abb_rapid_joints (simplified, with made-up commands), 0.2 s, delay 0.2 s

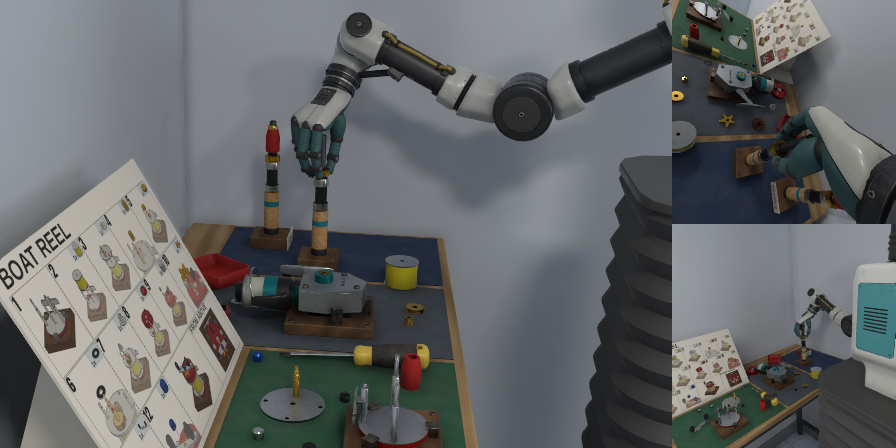R joints 53 11 62 42 -97 -58, 621 -238 980, 0 0 -100, 47 88 0, 23, tips 15 28 125, 24 65 126, 6 65 126, -10 41 66, -22 39 59. Torso joints 396. Base. Camera 368 1145 1334, 15 -94 -31, -98 -17 4
MoveAbsJ [52.6,11.5,62.2,41.6,-97.0,-58.4], v10, fine, tool0;
g_MoveTo 22.6;
Set_thumb [15.1,27.5,124.7];
Set_index [23.7,65.3,125.7];
Set_middle [6.4,64.9,125.7];
Set_ring [-10.1,40.7,65.6];
Set_little [-21.8,39.1,59.3];
Set_torso [395.7];
Set_base [0.0,0.0,0.0];

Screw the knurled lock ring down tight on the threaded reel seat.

MoveAbsJ [56.0,11.5,56.0,43.2,-99.2,-66.0], v150, fine, tool0;
g_MoveTo 5.6;
Set_thumb [16.2,42.6,120.5];
Set_index [22.7,59.1,123.5];
Set_middle [5.9,57.3,122.2];
Set_ring [-10.1,40.7,62.6];
Set_little [-20.8,39.1,56.4];
Set_base [-0.1,0.0,0.0];
